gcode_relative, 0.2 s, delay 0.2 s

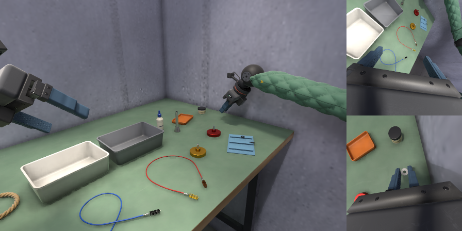R 1076 -145 47, 46 36 -81, 61 -79 0, 19. L 564 347 241, 48 -57 -66, -45 -81 37, 110. Camera 172 168 387, 93 -8 -36, -10 -99 -4

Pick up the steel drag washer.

T1 G91 G1 X0.5 Y0.2 Z18.7 A0.0 B0.0 C0.0 S16.9
T2 G91 G1 X0.5 Y0.4 Z18.0
